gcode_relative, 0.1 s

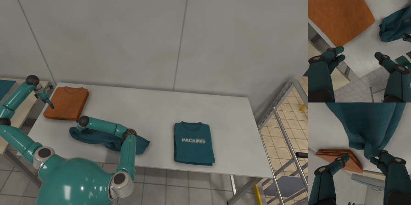R 438 255 104, 29 49 -82, -95 7 -30, 51, tips 0 -34 146, 12 35 147, -12 33 147. L 453 475 252, 9 -2 -100, -43 -90 -2, 73, tips 0 46 145, 12 -45 147, -12 -44 147. Base. Camera -233 -464 1332, 65 17 -74, 29 -96 4

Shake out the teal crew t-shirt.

T1 G91 G1 X-1.4 Y-7.6 Z10.8 A-0.1 B0.1 C-0.5 S50.2
T2 G91 G1 X0.1 Y-1.0 Z0.0 A0.0 B0.0 C0.0 S65.9
T2 M100 (thumb) 0.0 -2.2 0.0
T2 M100 (middle) 0.0 3.4 0.0
